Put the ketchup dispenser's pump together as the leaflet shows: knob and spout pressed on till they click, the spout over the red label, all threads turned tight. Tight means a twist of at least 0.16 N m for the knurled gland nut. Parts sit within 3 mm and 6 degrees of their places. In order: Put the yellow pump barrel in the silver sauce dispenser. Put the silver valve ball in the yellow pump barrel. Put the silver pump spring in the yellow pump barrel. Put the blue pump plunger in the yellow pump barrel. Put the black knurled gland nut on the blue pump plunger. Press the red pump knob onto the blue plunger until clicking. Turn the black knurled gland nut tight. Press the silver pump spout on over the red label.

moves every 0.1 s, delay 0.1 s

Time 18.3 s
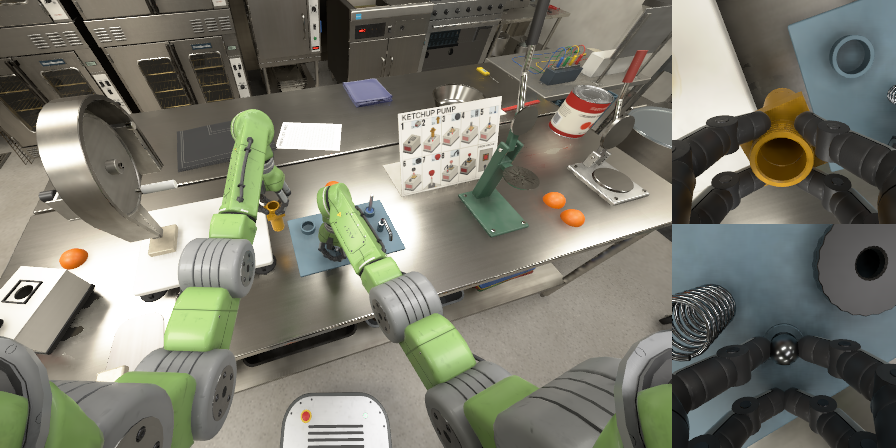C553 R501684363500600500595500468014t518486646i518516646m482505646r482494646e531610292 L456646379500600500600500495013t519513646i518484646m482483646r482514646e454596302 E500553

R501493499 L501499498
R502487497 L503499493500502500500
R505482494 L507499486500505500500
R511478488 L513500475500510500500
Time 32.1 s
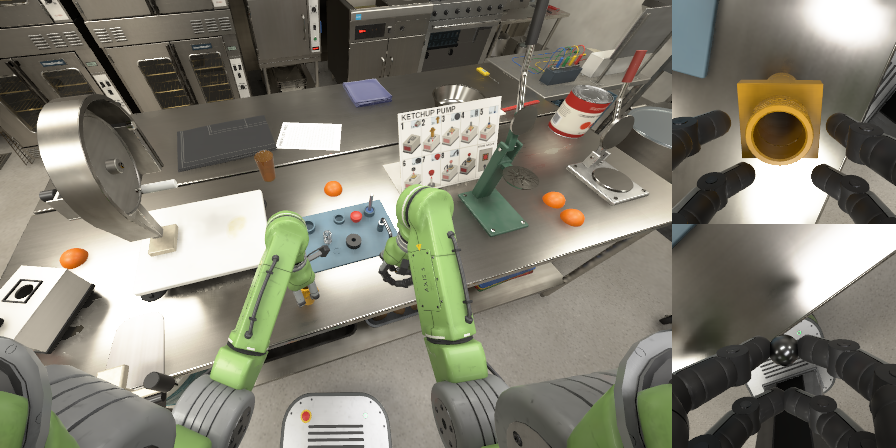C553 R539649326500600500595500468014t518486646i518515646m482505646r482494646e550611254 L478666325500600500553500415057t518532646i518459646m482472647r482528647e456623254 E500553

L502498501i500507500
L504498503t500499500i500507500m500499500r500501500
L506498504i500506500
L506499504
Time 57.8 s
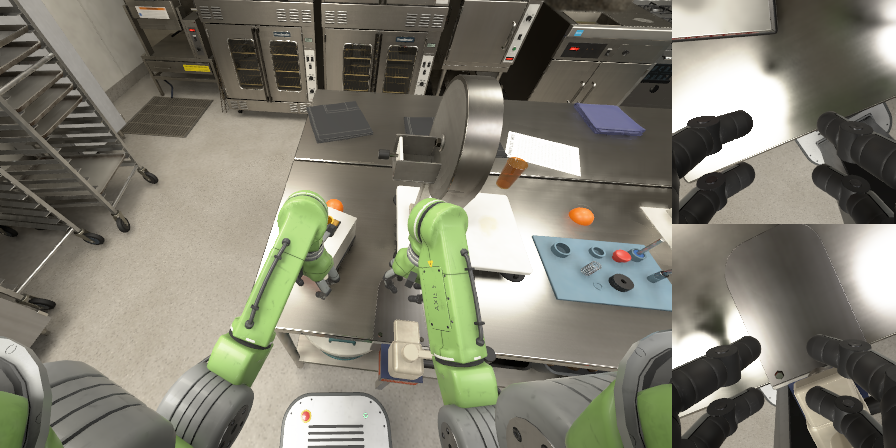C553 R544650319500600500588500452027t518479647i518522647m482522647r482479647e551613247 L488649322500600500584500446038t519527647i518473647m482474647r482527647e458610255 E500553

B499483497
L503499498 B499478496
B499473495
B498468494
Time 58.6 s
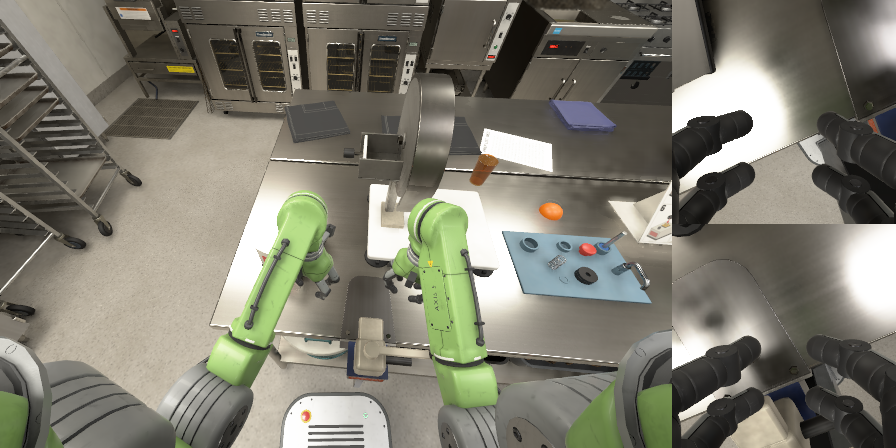C553 R544650319500600500588500452027t518479647i518522647m482522647r482479647e552613246 L488649321500600500584500446038t519527647i518473647m482474647r482527647e458610255 E500553

B497447490
B497444490
B496441490
B496440489
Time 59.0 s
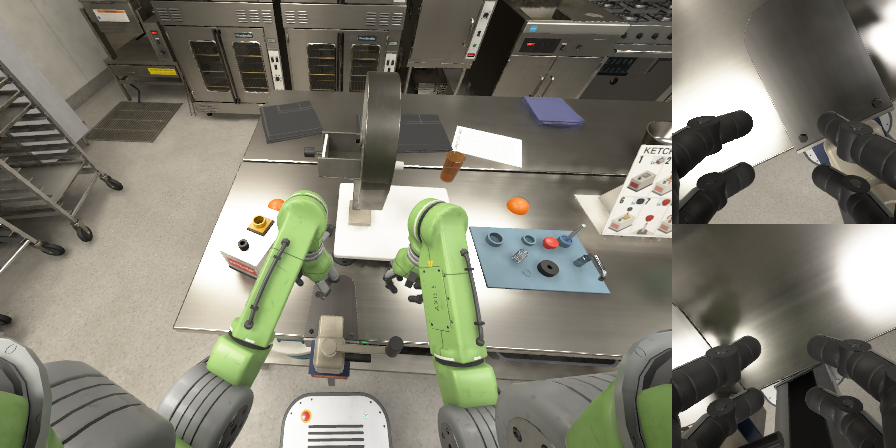C553 R544650319500600500588500452027t518479647i518522647m482522647r482479647e552613247 L488648322500600500584500446038t519527647i518473647m482474647r482527647e458610255 E500553

B496438488
B496436489
B495436489
B495436488
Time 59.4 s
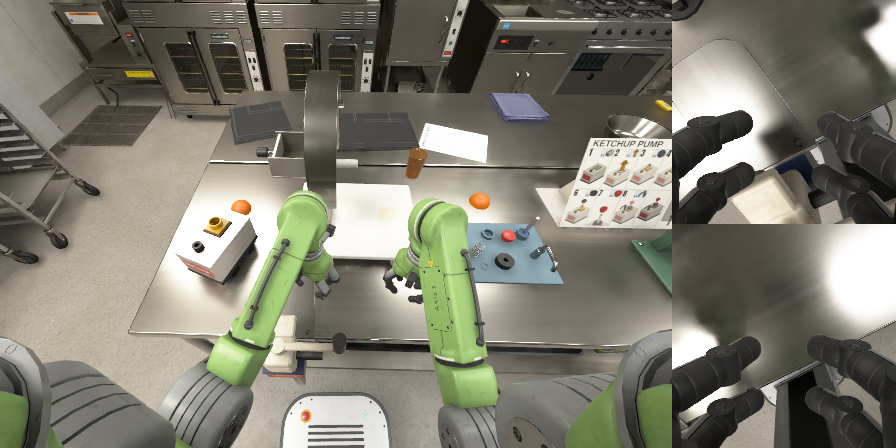C553 R544650319500600500588500452027t518479647i518522647m482522647r482479647e552613247 L488648321500600500584500446038t519527647i518473647m482474647r482527647e458610255 E500553

B496436488
B496436489
B496438489
B496440489
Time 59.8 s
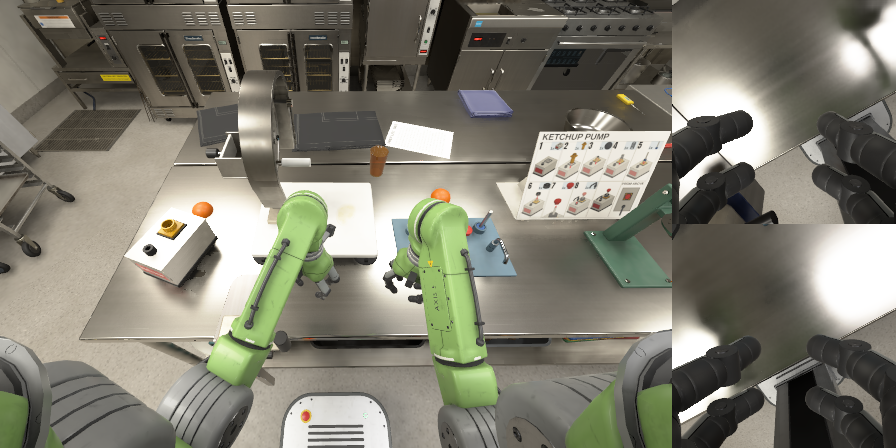C553 R544650319500600500588500452027t518479647i518522647m482522647r482479647e551613247 L488648322500600500584500446038t519527647i518473647m482474647r482527647e458610255 E500553

B497442490
B497444490
B497448491
B496451491
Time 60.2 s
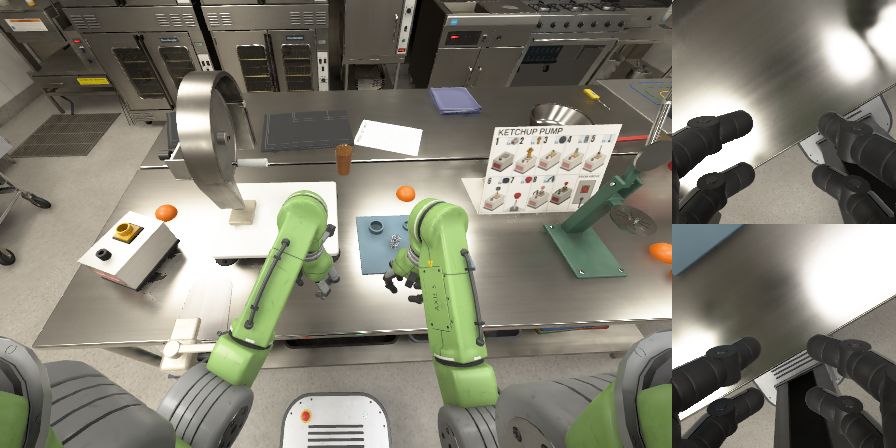C553 R544650319500600500588500452027t518479647i518522647m482522647r482479647e551613247 L488648322500600500584500446038t519527647i518473647m482474647r482527647e457610255 E500553

B497455492
B498460493
B498464494
B498469494
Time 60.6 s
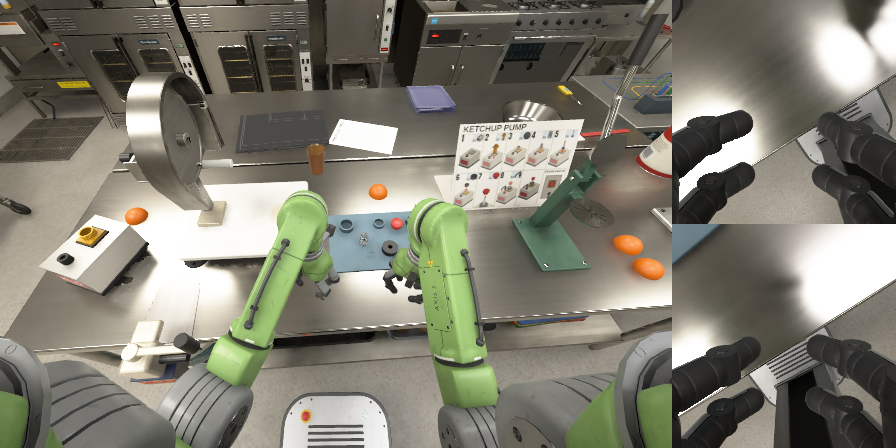C553 R544650319500600500588500452027t518479647i518522647m482522647r482479647e550613247 L488648322500600500584500446038t519527647i518473647m482474647r482527647e457610255 E499553

B498474495
B499480496
B499485497
B499490498
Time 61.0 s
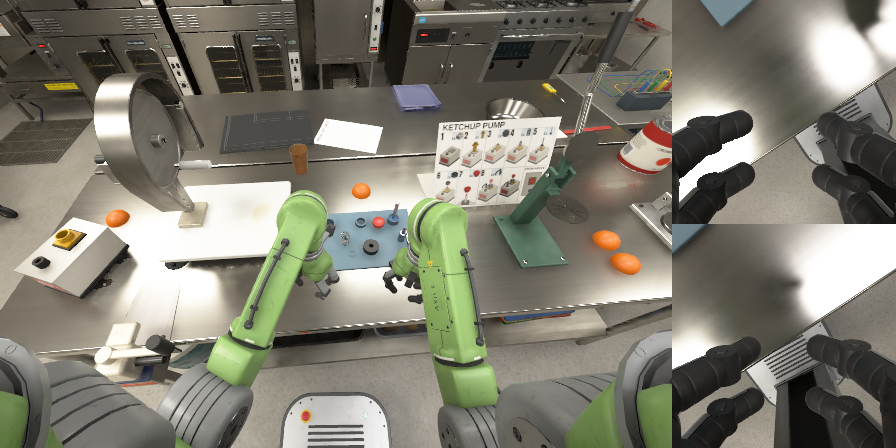C553 R543650319500600500588500452027t518479647i518522647m482522647r482479647e550613247 L488648322500600500584500446038t519527647i518473647m482474647r482527647e457610255 E499553

hold
hold
hold
hold
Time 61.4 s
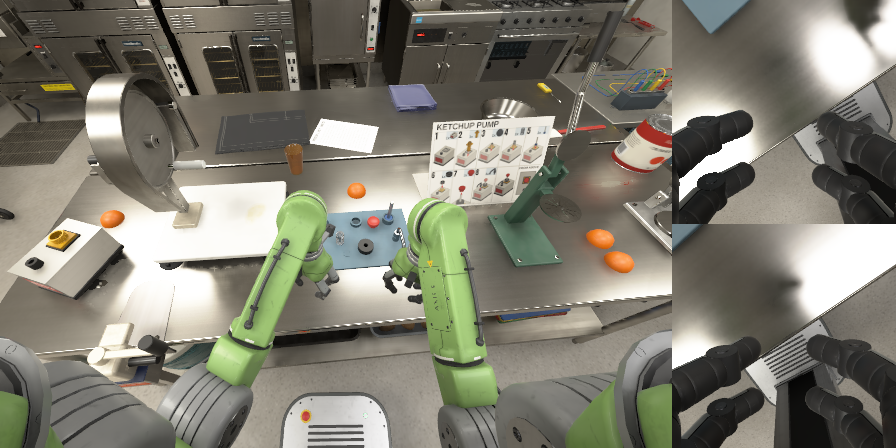C553 R544650319500600500588500452027t518479647i518522647m482522647r482479647e551613247 L488648322500600500584500446038t519527647i518473647m482474647r482527647e457610255 E499553

hold
hold
L503501504
L505502511
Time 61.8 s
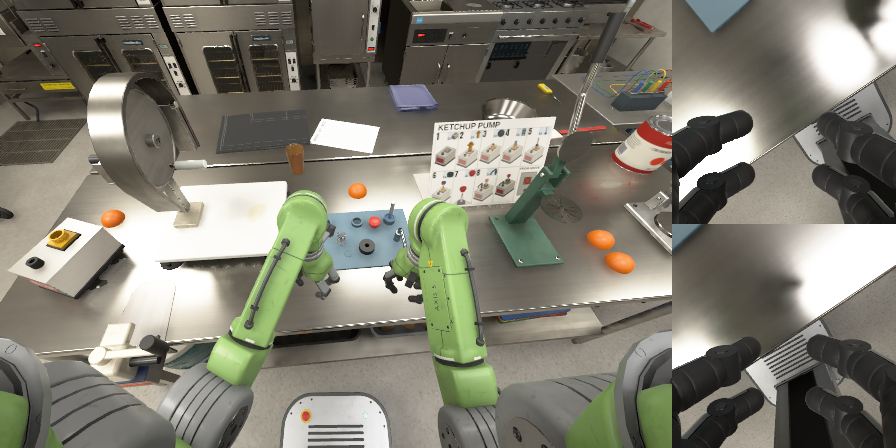C553 R544650319500600500587500452027t518479647i518522647m482522647r482479647e552613247 L488648322500600500584500446038t519527647i518473647m482474647r482527647e458610255 E500553

Re500499500 L509504521e510505522
L513507531
L516510540e516499536
L519511546
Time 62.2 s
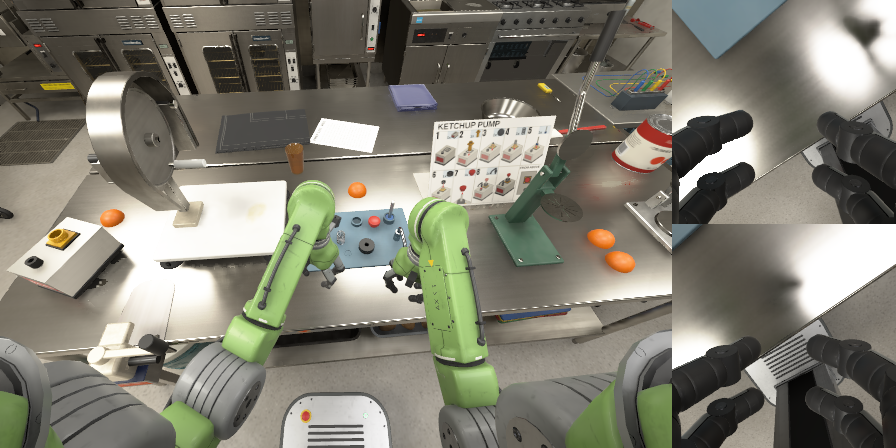C553 R544649319500600500588500452027t518479647i518522647m482522647r482479647e551612247 L492650331500600499584500446038t519527647i518473647m482474647r482527647e462611265 E500553

L521511547
L521510547
L520510547
L519510546
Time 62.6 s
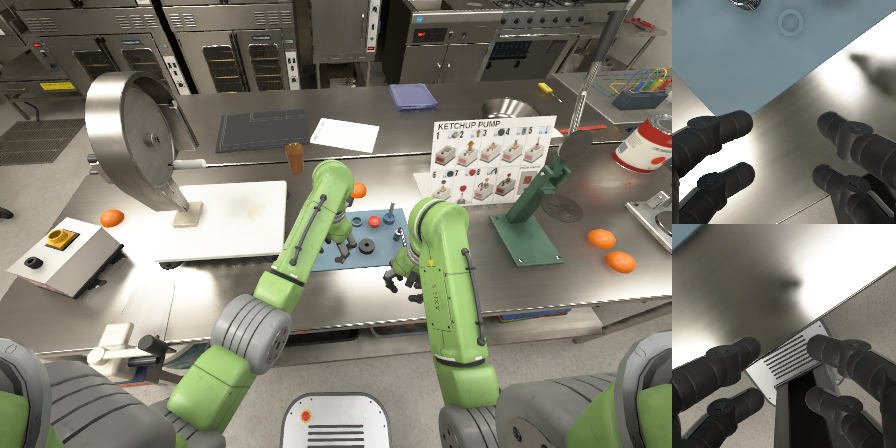C553 R544649319500600500588500452027t518479647i518522647m482522647r482479647e551612246 L500656351499600498584500446038t519527647i518473647m482474647r482527647e470608283 E500553

L518509542
L515508535
L510506524
L506503515
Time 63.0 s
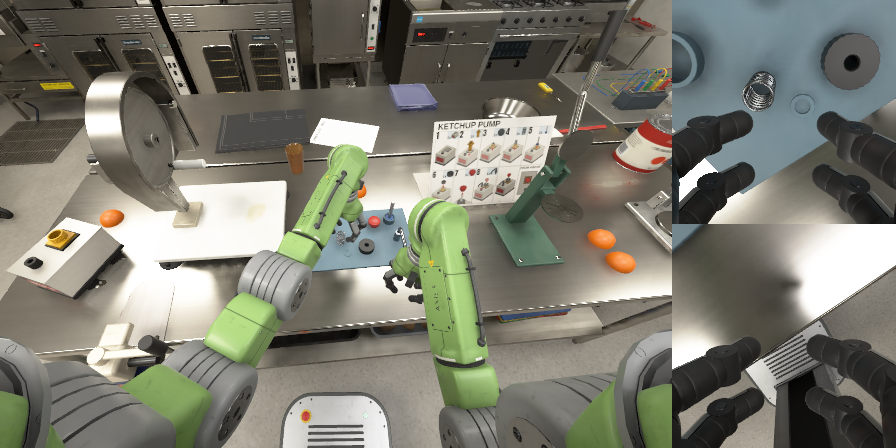C553 R544649319500600500588500452027t518479647i518522647m482522647r482479647e551612246 L508660370499600498584500446038t519527647i518473647m482474647r482527647e477602300 E500553

L503501506
hold
hold
L499499499
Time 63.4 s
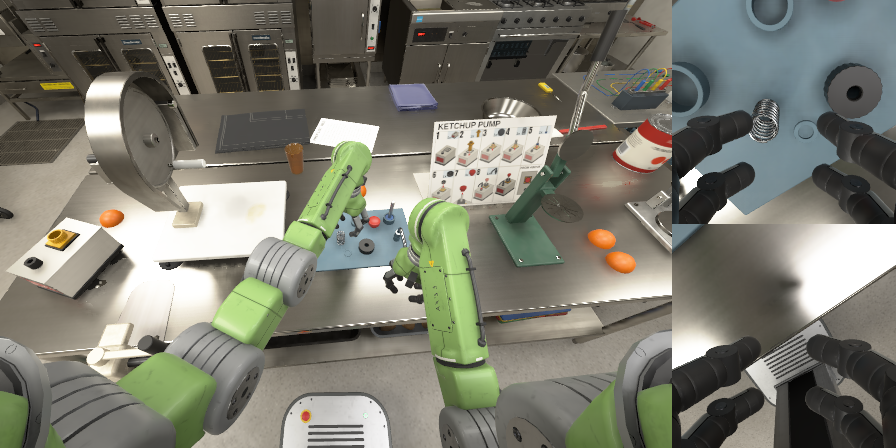C553 R544649319500600500588500452027t518479647i518522647m482522647r482479647e551612246 L510661374500600500584500446038t519527647i518473647m482474647r482527647e479601303 E500553

L498499499e500494501
L495499498e498496499
L492499496e495502497
L488500493e493507495
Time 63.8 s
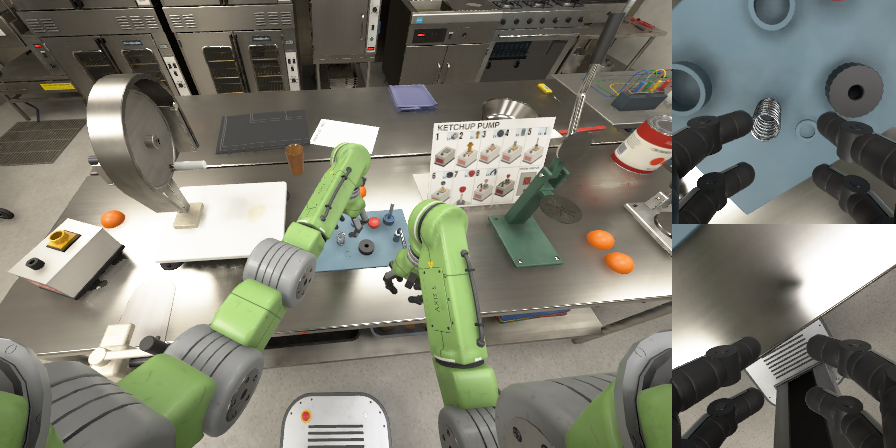C553 R544651319500600500587500452027t518479647i518522647m482522647r482479647e551613246 L509662374500600500584500446038t519527647i518473647m482474647r482527647e478601303 E500553

L486499493e493507494
L487500493
L490499495
L494499497
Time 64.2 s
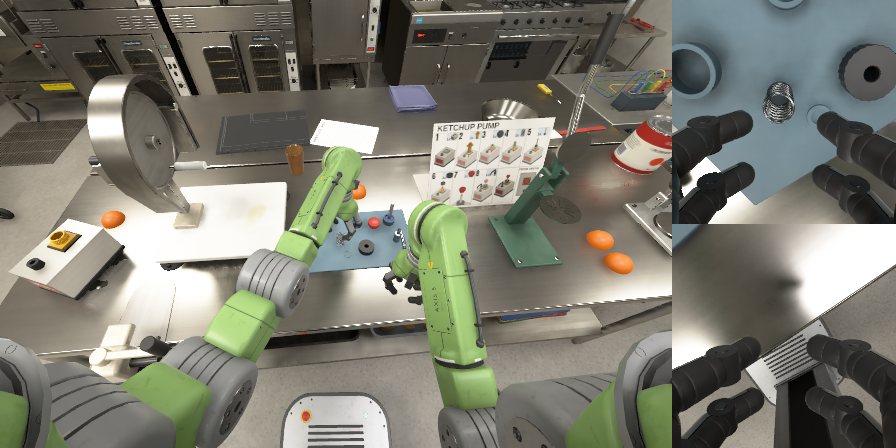C553 R544651319500600500587500452027t518479647i518522647m482522647r482479647e551613246 L504663372500600500584500446038t519527647i518473647m482474647r482527647e475604300 E500553

hold
hold
hold
L500504498
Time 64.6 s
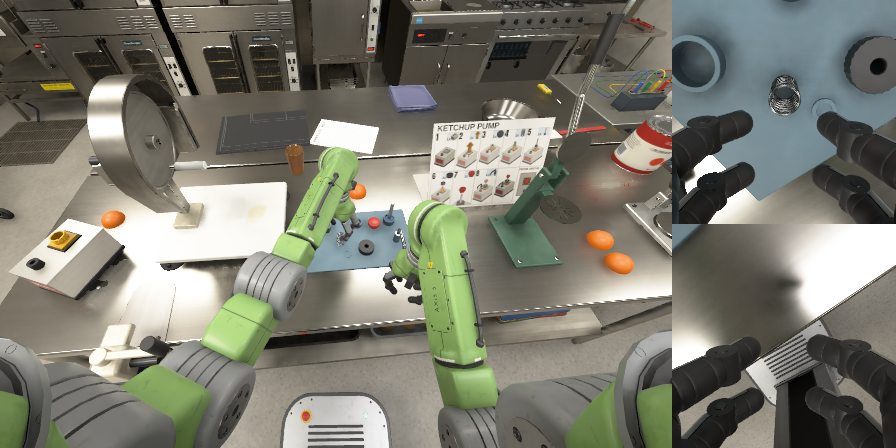C553 R544651319500600500587500452027t518479647i518522647m482522647r482479647e551613246 L503663371500600500584500446038t519527647i518473647m482474647r482527647e474605299 E500553

L499510498
L499517499
L500522499
L500521499
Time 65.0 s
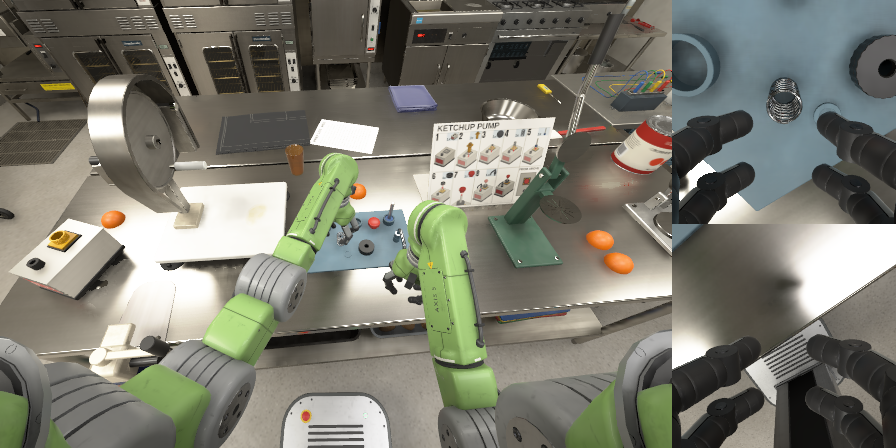C553 R544651319500600500588500452027t518479647i518522647m482522647r482479647e551613246 L503669371500600500584500446038t519527647i518473647m482474647r482527647e474606299 E500553

L500518499
L499512499
L499507499
L499503499
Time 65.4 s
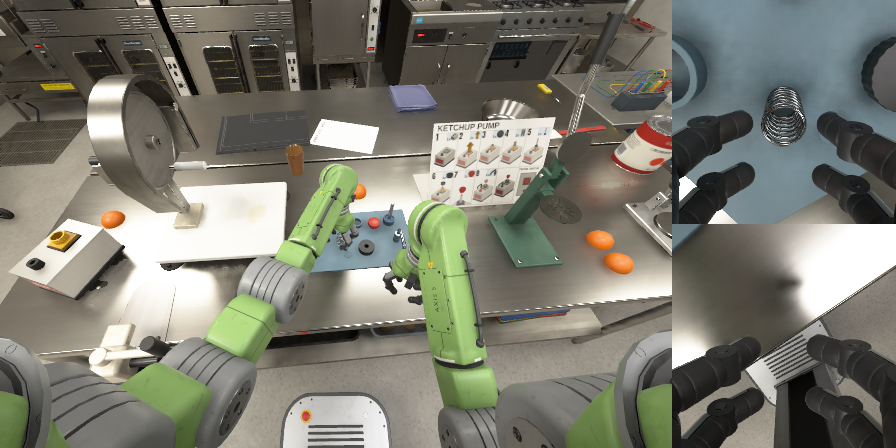C553 R544651319500600500588500452027t518479647i518522647m482522647r482479647e551613246 L503676371500600500584500446038t519527647i518473647m482474647r482527647e474609299 E500553

hold
hold
Ri500499500 Lt500496500i500503500m500503500r500497500
Lt500494500i500505500m500505500r500495500
Li500505500r500495500
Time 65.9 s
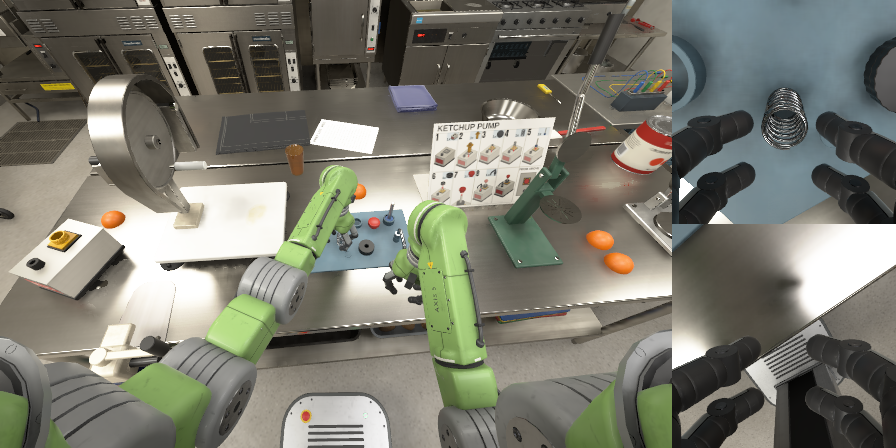C553 R544651319500600500588500452026t518479647i518521647m482522647r482479647e551613246 L503676371500600500584500446035t519525647i518474647m482475647r482526647e474610299 E500553

Lt500494500i500505500m500505500r500495500
Lt500494500i500505500m500505500r500495500
Lt500494500i500505500m500505500r500495500
Lt500499500i500501500m500505500r500495500
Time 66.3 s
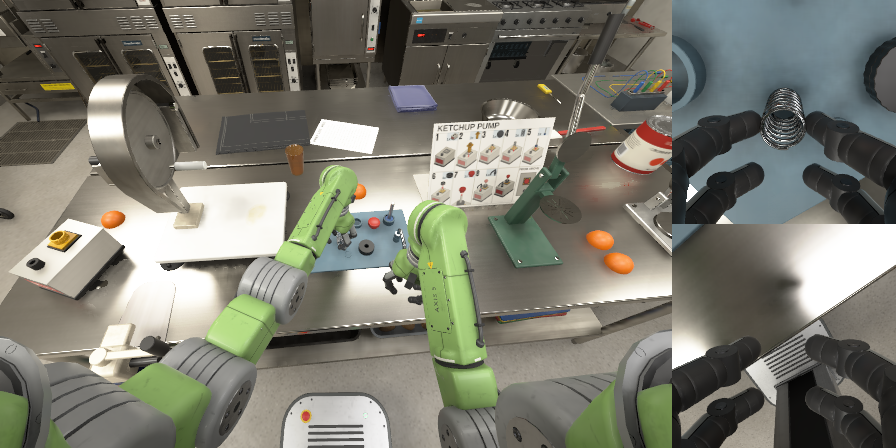C553 R544651319500600500588500452026t518479647i518521647m482522647r482479647e551613246 L503676371500600500584500446024t519519647i518479647m482480647r482520647e474610299 E500553

Li500500499m500505500r500495500
Lm500505500r500495500
Lm500505500r500495500
Lm500505500r500495500
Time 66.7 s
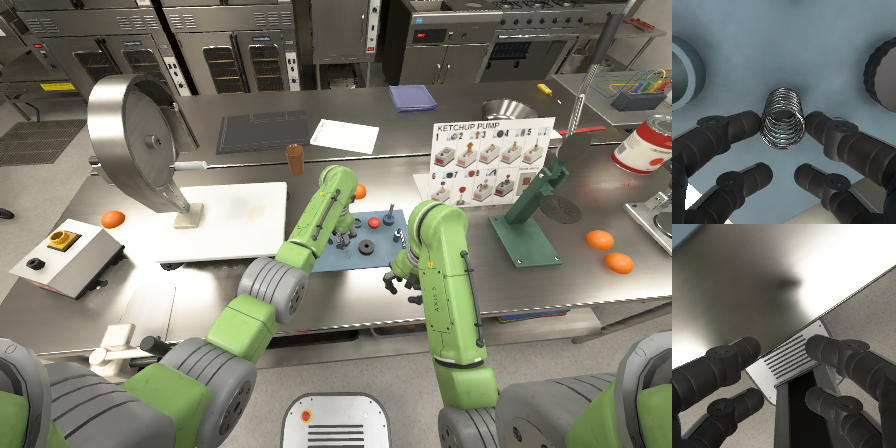C553 R544651319500600500588500452026t518479647i518521647m482522647r482479647e551613246 L503676371500600500584500446025t519519647i518478647m482486647r482514647e474610299 E500553

Lm500505500r500495500
Lm500505500r500495500
Li500500501m500505500r500495500
Lt500498499i500501500m500503500
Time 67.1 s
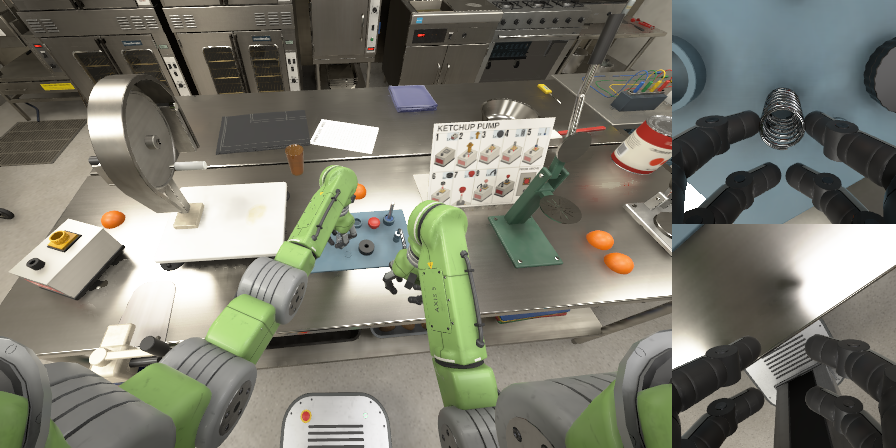C553 R544651319500600500588500452026t518479647i518521647m482522647r482479647e551613246 L503676371500600500584500446025t519519647i518478646m482492647r482509647e474610299 E500553

Lt500493498i500507498m500506497r500494497
Lt500489496i500514495m500511494r500489494
Lt500487495i500518493m500515491r500485491
R500499500 Li500517494m500514493
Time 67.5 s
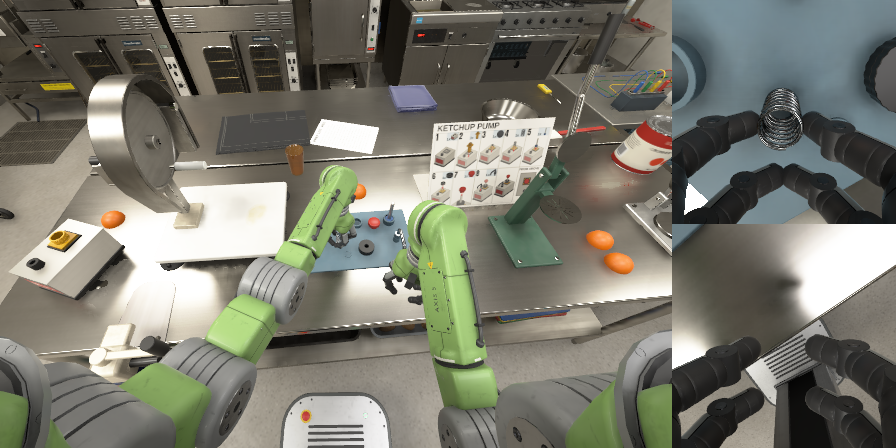C553 R544651319500600500588500452026t518479647i518521647m482522647r482479647e551613246 L503676371500600500584500446022t519516647i518479646m482494646r482506646e474610299 E500553

R500499505 L500496499i500518494m500514493r500486493
R501499512e499503515 L500492499
R503500524e498503526 L499487498
R504499536e498501537 L498482496
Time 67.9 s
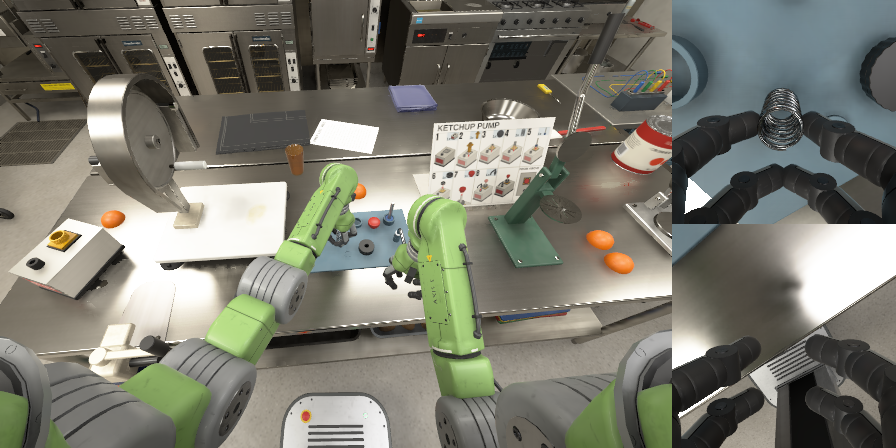C553 R544651323500600500588500452026t518479647i518521647m482522647r482479647e551613249 L503674371500600500584500446021t519516646i518479646m482495645r482506645e474609299 E500553

R505498546e498498547 L497479490
R506499552e499496550 L495479481e495503486
R507498554 L492480470
R507497553 L489483460
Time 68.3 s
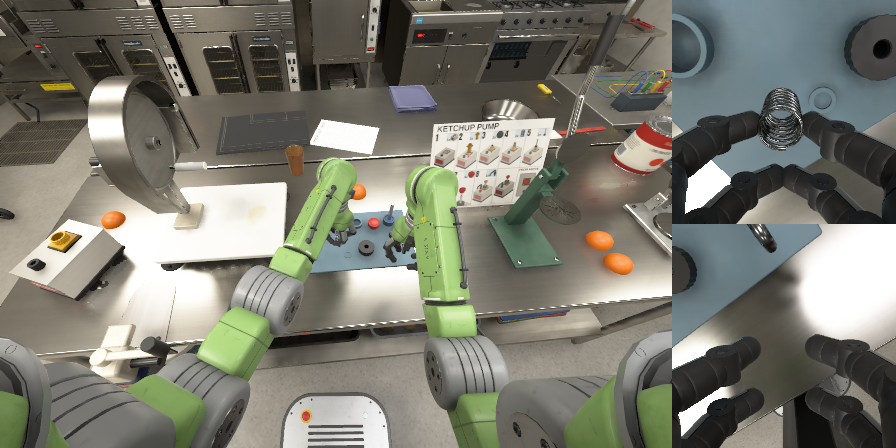C553 R547652344500600498588499452026t518479647i518521647m482522647r482479647e550612268 L501666365500600501584500446021t519516646i518479646m482495645r482506645e473609294 E500553

R507497553 L487484453
R507498553e502483549 L486485450e493502480
R507498554 L486486450
R507498555 L487487451
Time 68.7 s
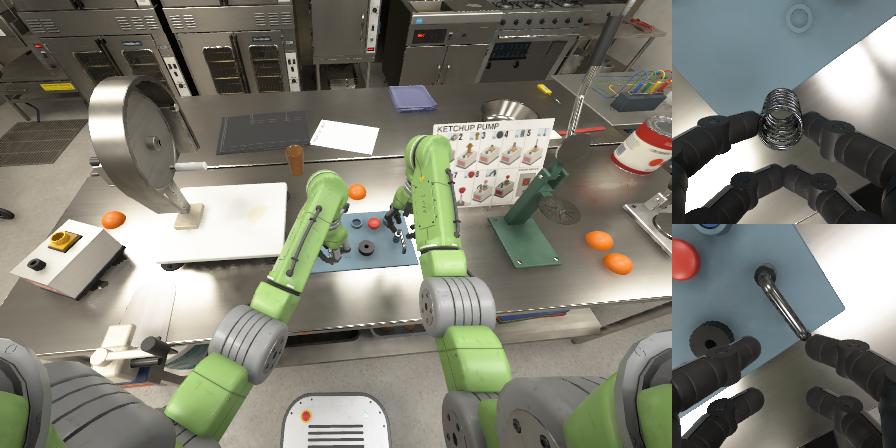C553 R550652368500600498588499452026t518479647i518521647m482522647r482479647e551607291 L496659345500600501584500446021t519516646i518479646m482495645r482506645e467614278 E500553

R506498551 L488489455
R505498545 L490490463
R504498534 L492493473
R503498522 L495495483e496498491
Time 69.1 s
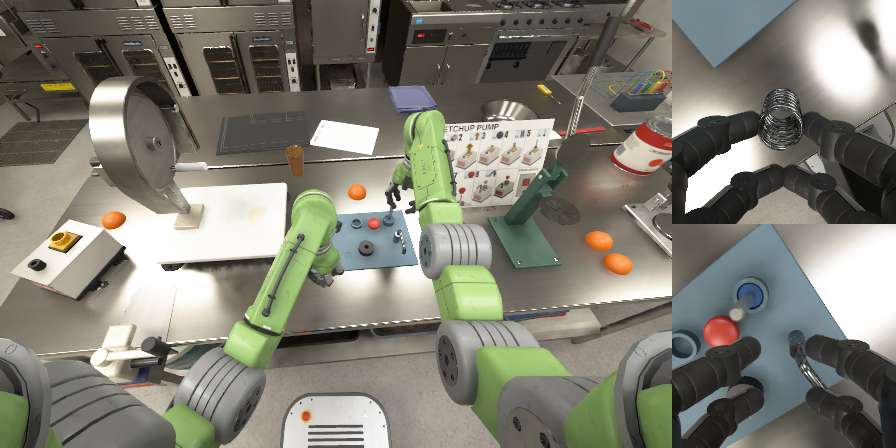C553 R553651389500600498588499452026t518479647i518521647m482522647r482479647e552597311 L492655328501600502584500446021t519516646i518479646m482495645r482506645e461614260 E500553

R502499510 L498498491e499500498
Le501499501
R500499500
hold
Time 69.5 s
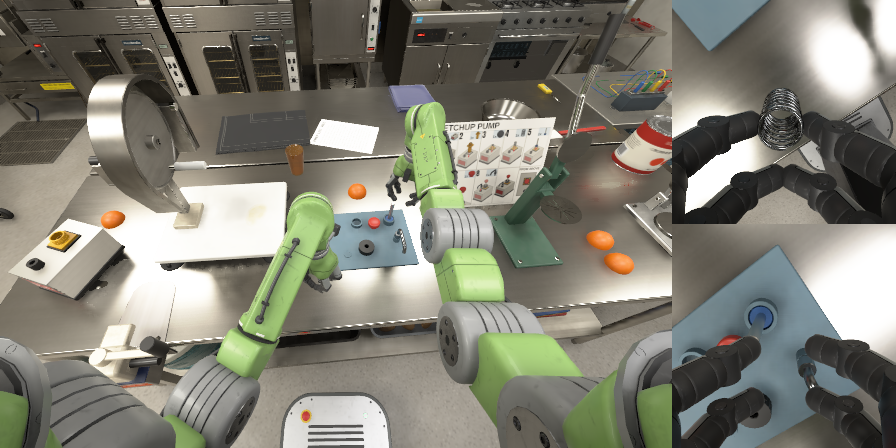C553 R553650394500600500588500452026t518479647i518521647m482522647r482479647e552593316 L491653325500600500584500446021t519516646i518479646m482495645r482506645e459612257 E500553

hold
R496502498 L499499499
R492505499
R488510499
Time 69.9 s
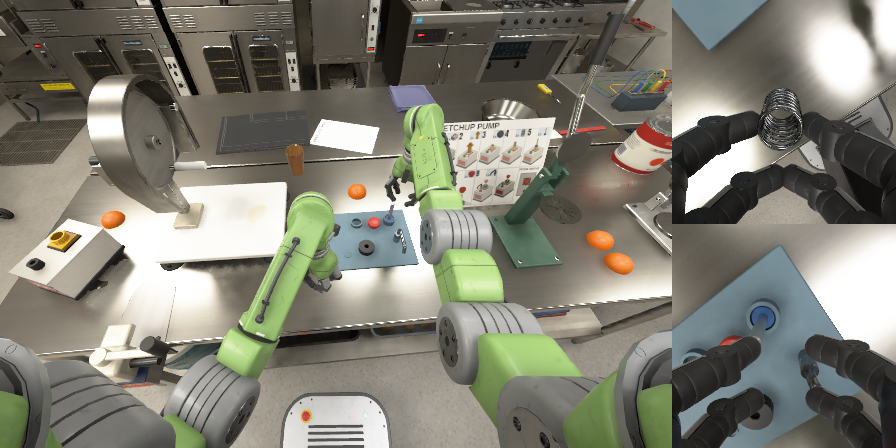C553 R552651394500600500587500452026t518479647i518521647m482522647r482479647e552594316 L491653325500600500584500446021t519516646i518479646m482495645r482506645e459612257 E500553

R485514499
R486517498
R489517499
R495516499
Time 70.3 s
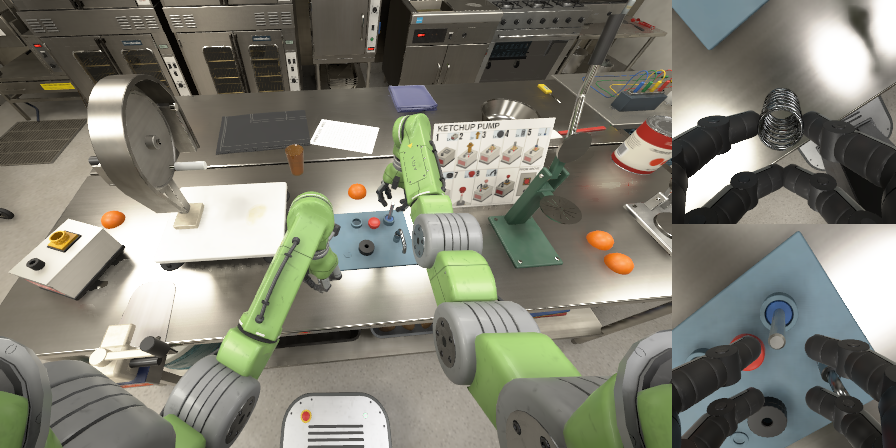C553 R547658394500600500588500452026t518479647i518521647m482522647r482479647e549596316 L491653325500600500584500446021t519516646i518479646m482495645r482506645e459612257 E500553

R498514498
R500510498
R500505498
R500502499
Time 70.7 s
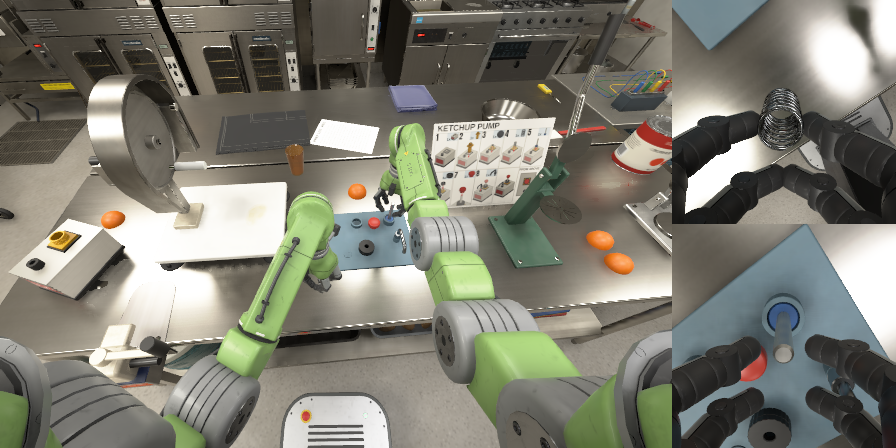C553 R546664394500600500587500452026t518479647i518521647m482522647r482479647e549599316 L491653325500600500584500446021t519516646i518479646m482495645r482506645e459612257 E500553

hold
hold
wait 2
R500498498
hold
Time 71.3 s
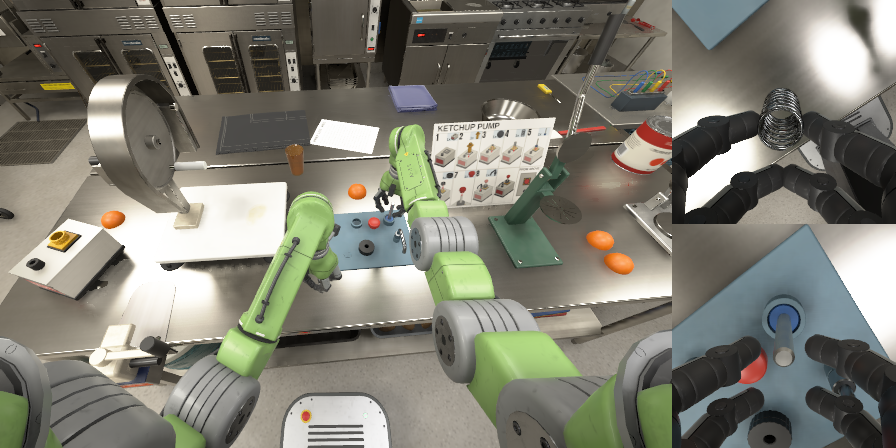C553 R546664394500600500588500452026t518479647i518521647m482522647r482479647e549599316 L491653325500600500584500446021t519516646i518479646m482495645r482506645e459612257 E500553

hold
R499499498
hold
R500499498
R500499498t500504500i500497500m500497500r500503500
Rt500506500i500495500m500495500r500505500
Rt500506500i500495500m500495500r500505500
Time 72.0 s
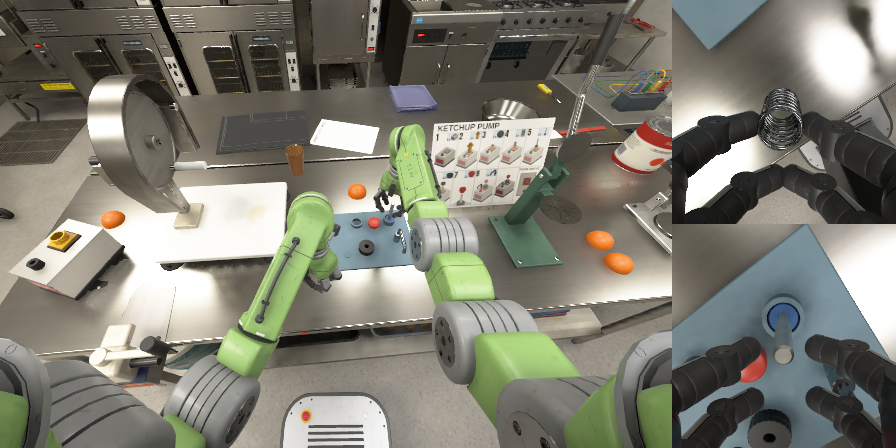C553 R546664394500600500587500452025t518480647i518520647m482521647r482479647e549599316 L491653325500600500584500446021t519516646i518479646m482495645r482506645e459612257 E500553

Rt500506500i500495500m500494500r500505500
Rt500506500i500495500m500494500r500506500
Rt500506500i500495500m500494500
Rt500506500i500495500m500494500r500506500
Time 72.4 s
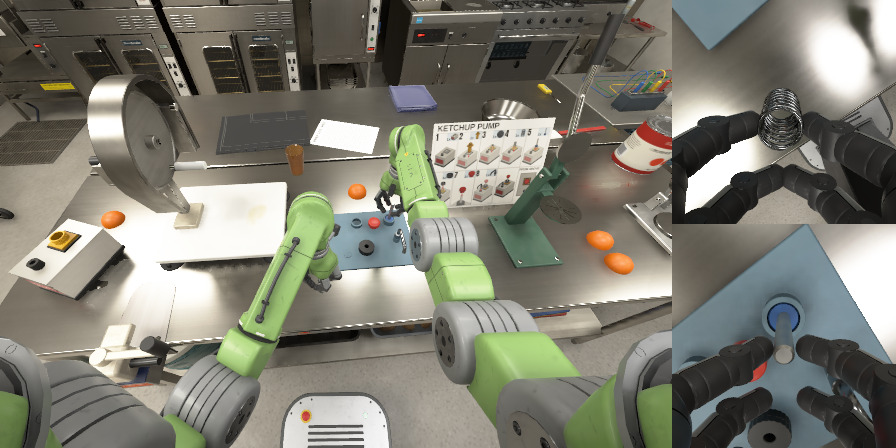C553 R546664394500600500588500452011t518487647i518515647m482515647r482485647e549599316 L491653325500600500584500446021t519516646i518479646m482495645r482506645e459612257 E500553

Rt500501500i500499500m500494500r500506500
Rt500500499m500494500r500506500
Ri500499499m500494500r500506500
Rt500507498i500492498m500496498r500504498
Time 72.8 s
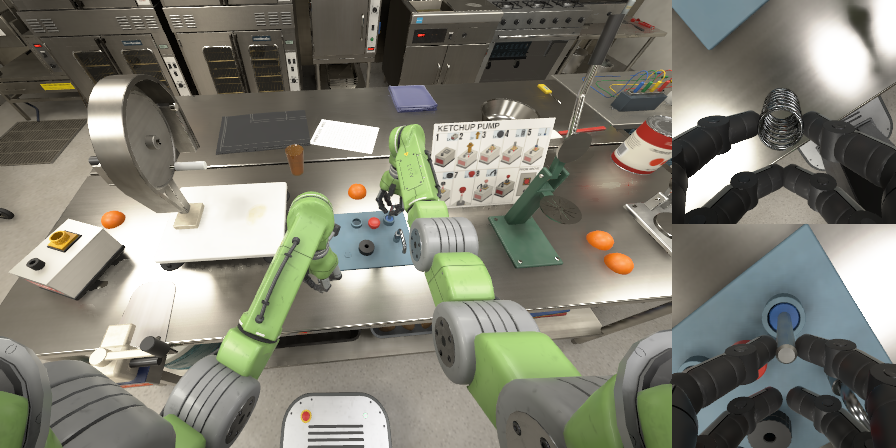C553 R546664394500600500588500452010t518489648i518515648m482508647r482492647e549599316 L491653325500600500584500446021t519516646i518479646m482495645r482506645e459612257 E500553

Rt500512496i500486495m500491495r500509495
Rt500516494i500481492m500485491r500515491
Ri500480491
L499499499
